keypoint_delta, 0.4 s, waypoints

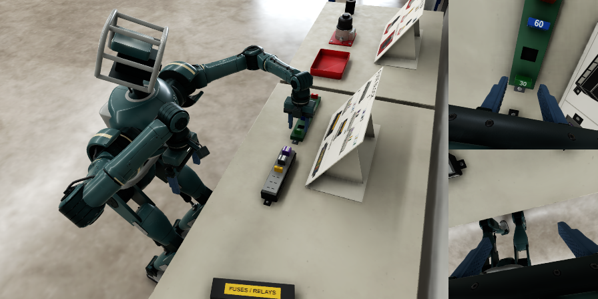R -172 767 716, 0 100 0, -42 0 -91, 110. L 209 953 1109, 0 100 0, 91 0 -41, 50. Base. Camera 1012, -6 69 72, 100 8 0

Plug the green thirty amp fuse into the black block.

R500500500 L500519501500501500500501500 B500500500
